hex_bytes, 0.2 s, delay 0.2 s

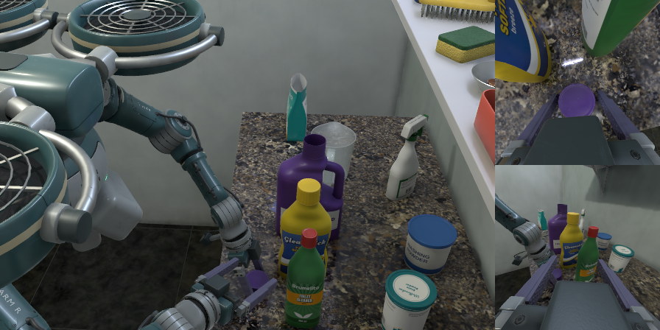R 7 772 714, 57 26 78, 80 0 -60, 80. L 21 989 876, 30 95 -8, -24 0 -97, 78. Camera 1007, 0 58 81, 100 0 0

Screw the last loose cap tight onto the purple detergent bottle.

8008008008008008000008008008008008008001B4
